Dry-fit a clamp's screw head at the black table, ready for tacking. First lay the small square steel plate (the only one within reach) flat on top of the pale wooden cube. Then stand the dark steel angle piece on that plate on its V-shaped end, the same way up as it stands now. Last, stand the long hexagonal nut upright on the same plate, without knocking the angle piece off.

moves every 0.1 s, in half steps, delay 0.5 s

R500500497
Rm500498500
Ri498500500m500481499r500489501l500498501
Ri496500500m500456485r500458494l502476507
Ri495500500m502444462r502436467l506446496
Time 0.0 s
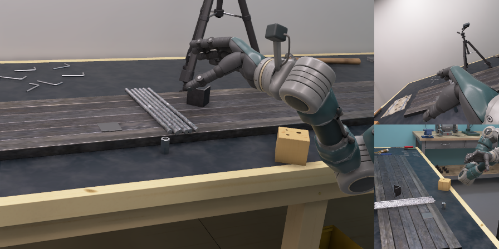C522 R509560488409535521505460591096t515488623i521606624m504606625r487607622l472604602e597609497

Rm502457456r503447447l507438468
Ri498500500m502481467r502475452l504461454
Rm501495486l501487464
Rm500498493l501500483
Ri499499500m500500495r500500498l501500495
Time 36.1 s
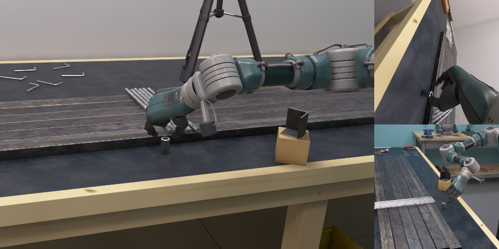C522 R497609521502580559400501502017t515524624i515569626m507544575r490540566l478539559e593568531

hold
hold
hold
R504508508502502501500
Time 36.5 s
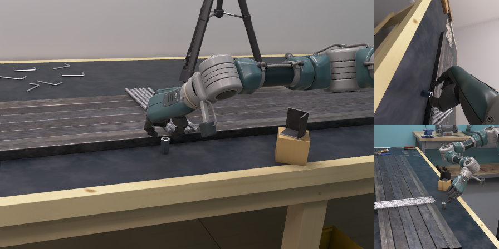C522 R497609521501581559400500502017t515524624i515569626m507544575r490540566l478539559e593568531

R504518521502504501500e508500503
R504526527
R502524527502502501500
R504522521
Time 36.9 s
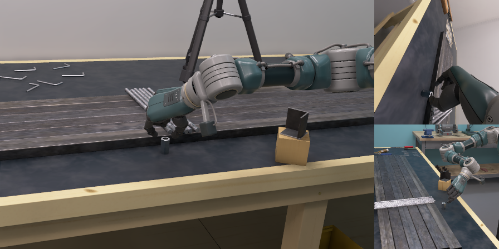C522 R497609521501581559400500502017t515524624i515569626m507544575r490540566l478539559e593568531

R503516515
R502508507
hold
R500498497
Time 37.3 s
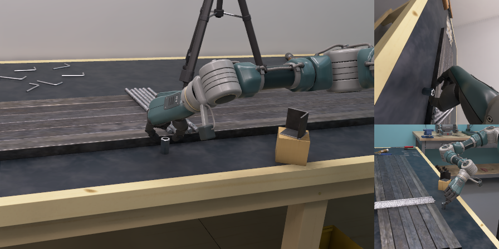C522 R497613526502580560400500504017t515524624i515569626m507544575r490540566l478539559e595569532

hold
Rt500502500i500497500
Rt500505500i500494500
hold
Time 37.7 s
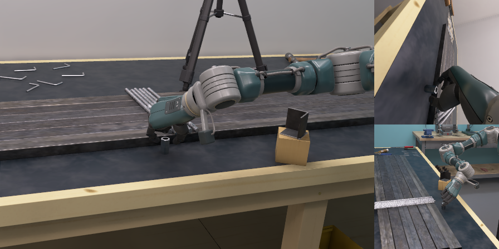C522 R498616529502580560400500504017t515524624i515569626m507544575r490540566l478539559e596569532

Rt500504500i501494500
Rt500503500i501494500
Rt500503500i501494500
Rt500499500i500498499
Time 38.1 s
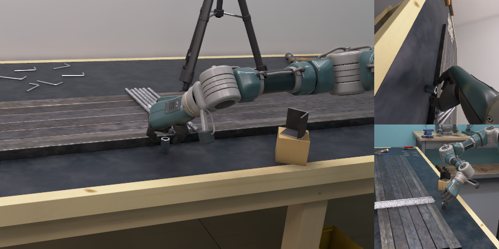C522 R498616529502580560400500504016t515525624i515568626m507544575r490540566l478539559e596569532

Rt500504499i500495498m500500499r500500499
Rt500509498i501491497m500500497r500500497l501500497
Rt501513497i502490497
Rt501512497m500500497r500500497
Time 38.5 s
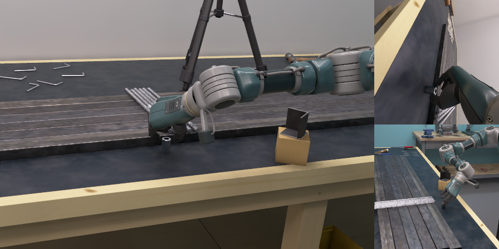C522 R498616529502580560400500504008t515529624i516561626m507544575r490540566l478539559e596569532

Rt501512497i502489497m500500497r500500497l501500498
Rm500500497l501500498
Ri501488496m500500497r500500497l500500498
Rm500500497r500500497l500500498
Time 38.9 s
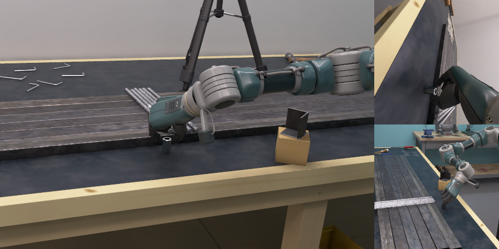C522 R498616529502580560400500504007t515530624i516559625m507544572r490540564l479539557e596569532

R501496498
R502482497m500500497r500501497l500501498
R507466498500502500500
R527456498500512500500m500500497l500501498
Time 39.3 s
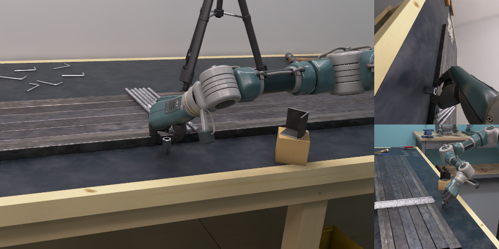C522 R498616529502580560400500504006t515530624i516559626m507544569r490540561l479539555e596569532

R548456497500522500500
R562462499500532500500m500501498r500501499l500501499
R568470498501538498500
R570476499501542498500e506494505
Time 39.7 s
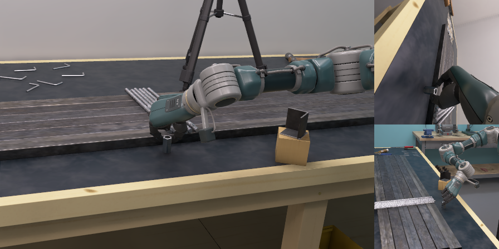C522 R498613529502580560400500504007t515530624i516559626m507544566r490540558l479540553e596568533

R571478498501542498500i502489497r499501499
R572480499501542498500
R572484499501542498500
R571484500501542498500
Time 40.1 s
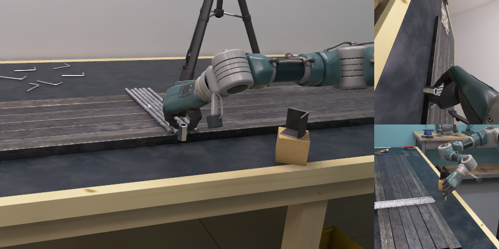C522 R508606529511580559402499520007t515530624i516559626m507545564r490541557l478541551e599567535

R571484500500542500500e508478512
R570486499498540499500e504416527
R568486501501540498500e501370531
R572484503501540498500e499364520
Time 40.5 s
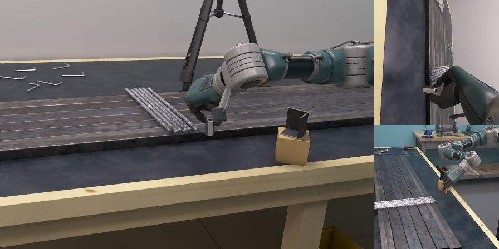C522 R523602529528580553412499547007t515530624i516559626m507545563r490542556l478541551e601567535

R575486506501542498500e504384514
R576486507500544497500
R576490507500542497500e517424504
R568492508500532500500e527438504
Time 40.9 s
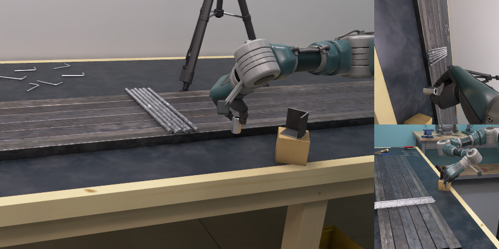C522 R538599529541580543428499569007t515530624i516559626m507545563r490542556l478541551e602561538

R558498511500520500500t502512497i501489496r500501500e530456504
R539502508498512499500e523474503
R523502506e514480501
Re507488501
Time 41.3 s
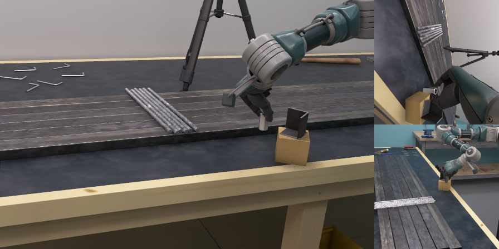C522 R553596530552580530450499587007t515530624i516559626m507545563r490542556l478541551e603538541

R504500498
hold
hold
R506502499502498501500
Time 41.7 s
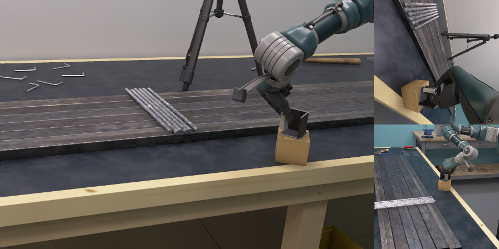C522 R564596532556580523462500593007t516530624i516559626m507545563r490543556l478541551e609527542

R510504500500496503500e510492500
R510508500e508484499
R506508499499498502500e504484498
R502508497
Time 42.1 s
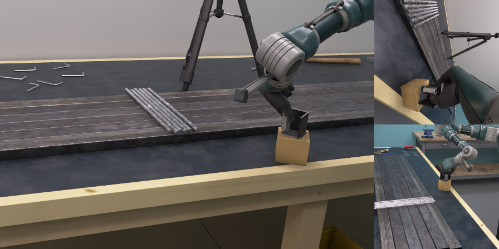C522 R564597532556580523462500593007t516530624i516559626m507545563r490543556l478541551e609526542

R500504497
hold
R500500497
hold
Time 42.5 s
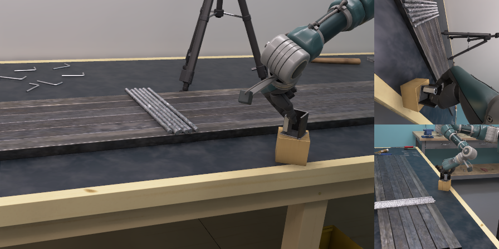C522 R566598533554580524461500592007t516530624i516559626m507545563r490543556l478541551e611525542

hold
Rt500506498i501494498
Rt499500500i500499500
Rt500499500i500501500
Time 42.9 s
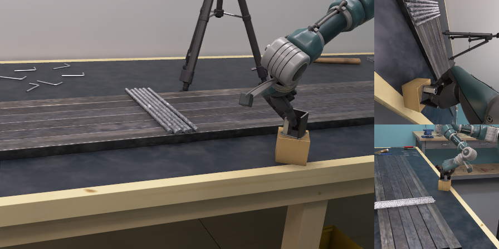C522 R566599533554581524460500592007t516530624i516559626m507545563r490543556l478541551e610524542

Rt500499500i500502500
Rt501498500i500502500
Rt500497500i499503500
Rt500496500i499504500
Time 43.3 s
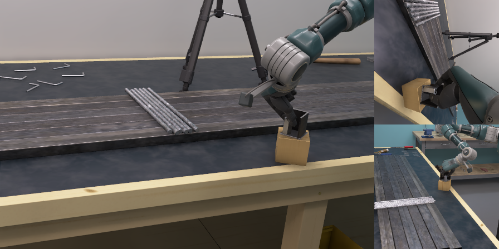C522 R566599533554581524460500592008t516530624i515560626m507545563r490543556l478541551e610524542

Rt500499500i500504500m500500503r500499504l500499503
Rt500501500m500499507
Rm500499504r500498507l501497504
Rm500498505l501499504
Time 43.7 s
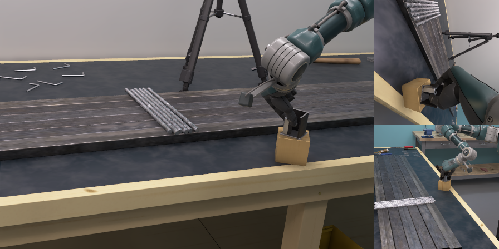C522 R566599533554581524460500592011t516528625i515562626m507545563r490543556l478541551e610524542

Rt499501500m499499504r500499505
Rm499499504r500500502l500501503
Rr500500502l500500502
Ri500500499m500500502
